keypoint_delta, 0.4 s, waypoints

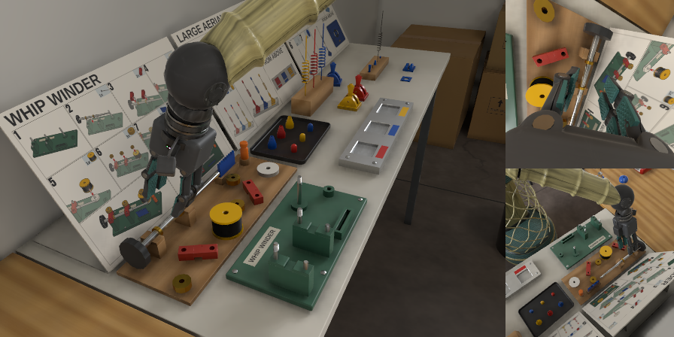R -160 422 585, -34 93 17, -82 -38 44, 46. Camera 537, -3 55 84, 100 5 0

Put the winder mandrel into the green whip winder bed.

R487566512500500500500500499
